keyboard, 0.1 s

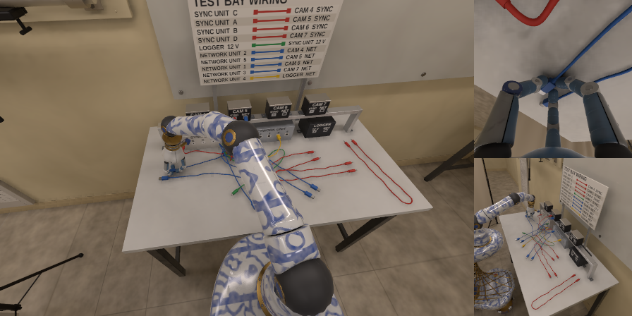R -286 709 527, -20 98 -6, 48 5 -88, 16, tips 0 -18 147, 11 7 145, -14 8 148. Base. Head -8 50. Camera 1524, 0 77 64, 100 0 0

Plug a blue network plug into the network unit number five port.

> x16 thumb 0 6 -3 index -7 -5 -4 middle 8 -3 -4
